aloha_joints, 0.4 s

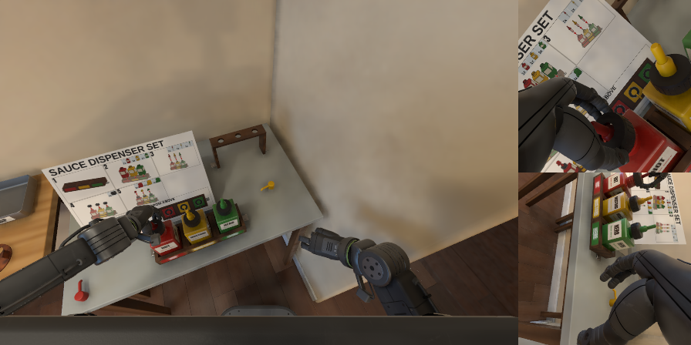R joints -31 23 -6 132 38 -58 -69, 312 -161 152, 40 -11 -91, 26 97 0, 62, tips 12 2 104, 20 77 105, 5 76 105, -8 34 55, -18 33 50. L joints -19 63 -21 129 10 -58 64, 360 295 165, 0 0 -100, -99 -11 0, 41, tips 13 -10 105, 20 -63 106, 5 -64 105, -9 -36 47, -18 -35 43. Torso joints 929. Base. Head 0 55. Camera 123 1 769, 57 0 -82, 0 -100 0
[-0.325, 1.107, -0.373, 2.254, 0.173, -1.013, 1.125, 0.51, 0.013, -0.010, 0.105, 0.020, -0.063, 0.106, 0.005, -0.064, 0.105, -0.009, -0.036, 0.047, -0.018, -0.035, 0.043, -0.546, 0.400, -0.099, 2.300, 0.656, -1.014, -1.204, 0.77, 0.012, 0.002, 0.104, 0.020, 0.077, 0.105, 0.005, 0.076, 0.105, -0.008, 0.034, 0.055, -0.018, 0.033, 0.050, 0.929, 0.000, 0.000, 0.000, 0.001, 0.960]

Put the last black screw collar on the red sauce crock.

[-0.324, 1.084, -0.386, 2.224, 0.151, -0.993, 1.118, 0.32, 0.013, -0.020, 0.104, 0.019, -0.059, 0.105, 0.005, -0.059, 0.104, -0.009, -0.036, 0.047, -0.018, -0.035, 0.043, -0.545, 0.399, -0.100, 2.300, 0.654, -1.015, -1.203, 0.77, 0.012, 0.002, 0.104, 0.020, 0.077, 0.105, 0.005, 0.076, 0.105, -0.008, 0.034, 0.055, -0.018, 0.033, 0.050, 0.929, 0.000, 0.000, 0.000, 0.001, 0.960]
